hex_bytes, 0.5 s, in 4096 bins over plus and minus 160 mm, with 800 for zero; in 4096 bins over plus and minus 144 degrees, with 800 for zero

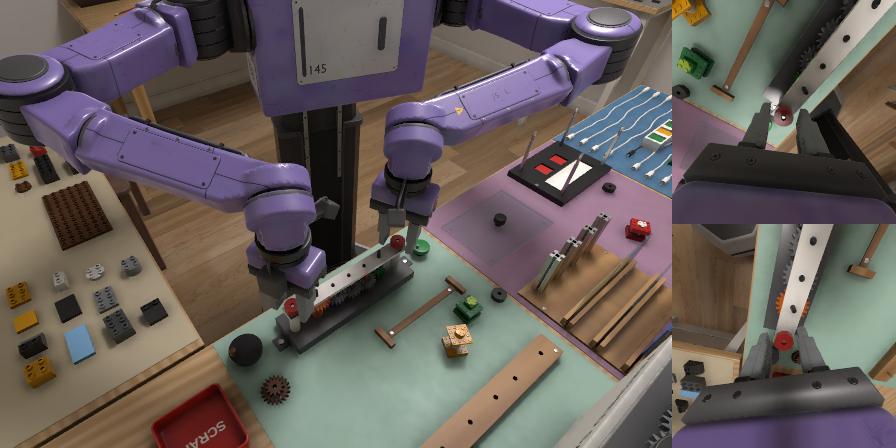R -66 518 348, 0 100 0, 89 0 -46, 37. L 105 519 480, 0 100 0, -89 0 45, 38. Base. Camera 1404, 0 71 71, 100 0 0

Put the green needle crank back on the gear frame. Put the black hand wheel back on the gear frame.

7437736867FF80060698B74879E6888018015FB994800800800
